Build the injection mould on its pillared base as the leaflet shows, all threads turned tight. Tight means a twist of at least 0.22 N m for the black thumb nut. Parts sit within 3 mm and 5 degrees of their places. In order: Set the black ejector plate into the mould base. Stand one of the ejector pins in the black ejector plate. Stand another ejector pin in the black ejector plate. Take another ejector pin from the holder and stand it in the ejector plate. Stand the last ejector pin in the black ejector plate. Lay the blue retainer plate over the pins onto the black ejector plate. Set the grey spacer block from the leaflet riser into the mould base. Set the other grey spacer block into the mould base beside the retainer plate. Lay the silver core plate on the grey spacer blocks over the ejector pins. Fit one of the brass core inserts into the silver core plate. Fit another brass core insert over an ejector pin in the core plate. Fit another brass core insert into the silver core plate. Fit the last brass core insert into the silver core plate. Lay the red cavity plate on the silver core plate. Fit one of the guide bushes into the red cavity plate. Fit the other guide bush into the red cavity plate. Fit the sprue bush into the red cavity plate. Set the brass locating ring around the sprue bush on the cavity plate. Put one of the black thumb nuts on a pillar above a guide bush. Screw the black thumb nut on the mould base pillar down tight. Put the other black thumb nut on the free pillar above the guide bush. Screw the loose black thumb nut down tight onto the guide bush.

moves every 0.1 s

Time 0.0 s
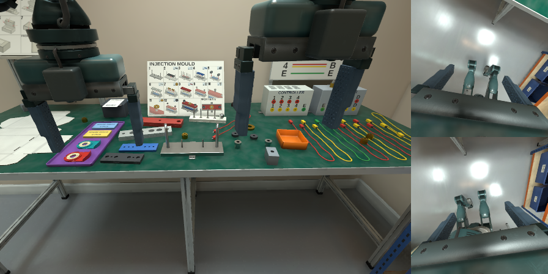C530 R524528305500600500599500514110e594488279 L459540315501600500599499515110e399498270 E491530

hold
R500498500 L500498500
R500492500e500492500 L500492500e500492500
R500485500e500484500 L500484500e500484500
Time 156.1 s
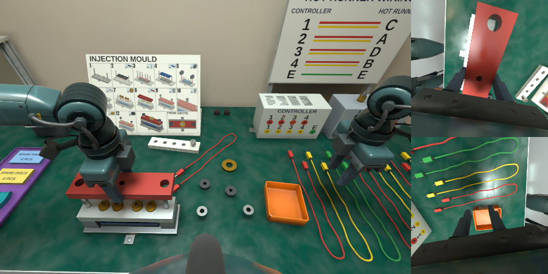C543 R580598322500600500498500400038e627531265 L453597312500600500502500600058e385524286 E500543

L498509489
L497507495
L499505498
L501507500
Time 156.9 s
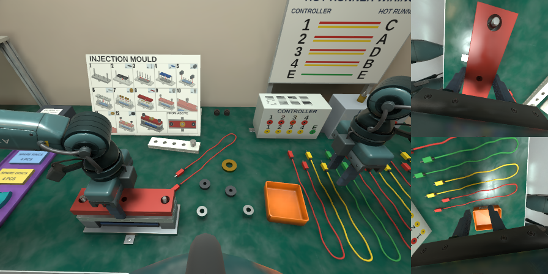C543 R580598322500600499498499400038e627531265 L452608309500600500501500600058e385528287 E500543

L500505500
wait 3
L501500500
hold
L501500501
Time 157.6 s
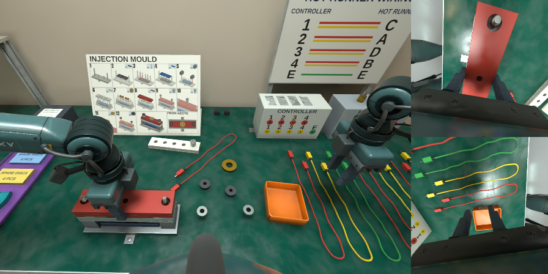C543 R580598322500600500498499400038e627531265 L453609309500600500501500600058e385529287 E500543

L500500501
L500500500
L499500499
hold
L500500498
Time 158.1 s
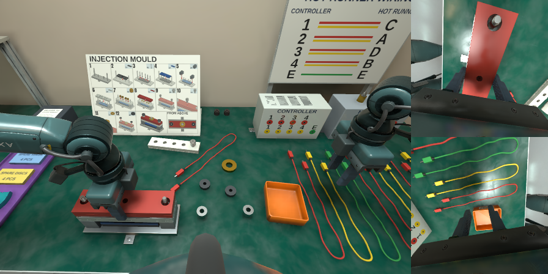C543 R580598322500600499498499400038e627531265 L452609309500600500501500600058e385529287 E500543

L501500498
hold
L502500499
L502500500
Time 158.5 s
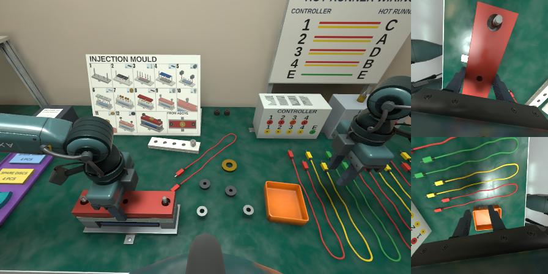C543 R580598322500600500498500400038e627531265 L453609308500600500501500600058e385529287 E500543

L502500501
L500500502
hold
L499500502
L498500502
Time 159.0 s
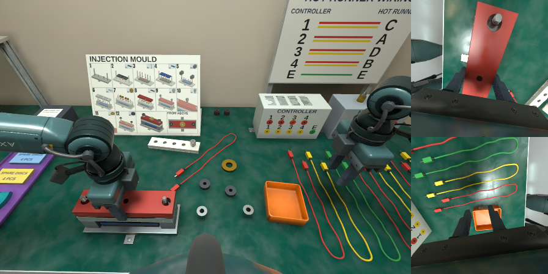C543 R580598322500600500498500400038e627531265 L453609309500600500502500600058e385529288 E500543

L499500501
L500500500
L500501499
hold
hold
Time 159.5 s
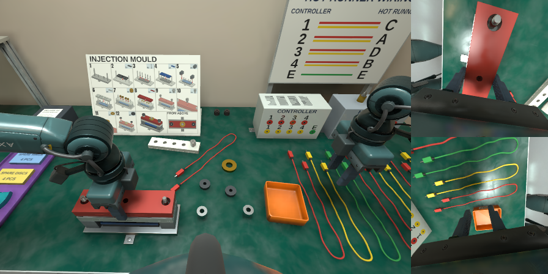C543 R580598322500600499498499400038e627531265 L453609309500600500501500600058e385529287 E500543

L500500499
hold
L500500500
L500500501
L499500501
L498500500
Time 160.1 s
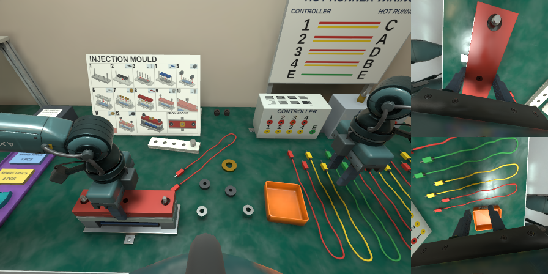C543 R580598322500600500498500400038e627531265 L452609309500600500501500600058e385529287 E500543

L498500499
L499500498
L501500498
L503498498
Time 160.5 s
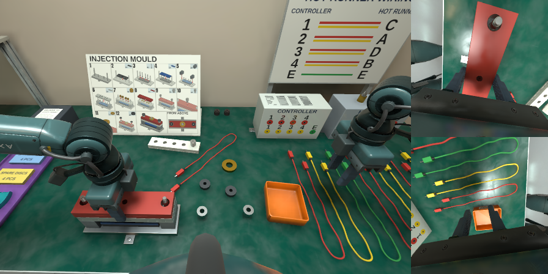C543 R580598322500600499498499400038e627531265 L452610308500600500501500600058e385529287 E500543

L503497499
L503497499
L503498501
L503498502
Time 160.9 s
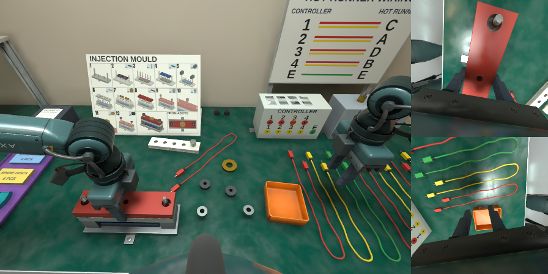C543 R580598322500600500498500400038e627531265 L453610308499600500501500600058e386529288 E500543

L502497502e502497501
L501497503e499496499
L500497502e498498498
L499497501500500499500e499499498
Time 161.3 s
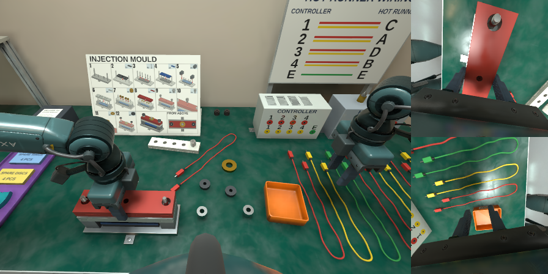C543 R580598322500600499498499400038e627531265 L453610309500600500501500600058e386529288 E500543

L500498499
hold
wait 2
L500498499
hold
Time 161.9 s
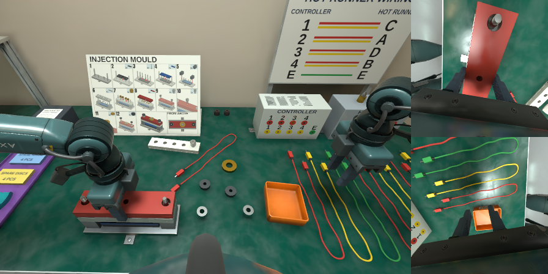C543 R580599322500600499498499400038e627531265 L453610309500600499502501600058e385529287 E500543

hold
hold
L500501500
L500503500
L501502500
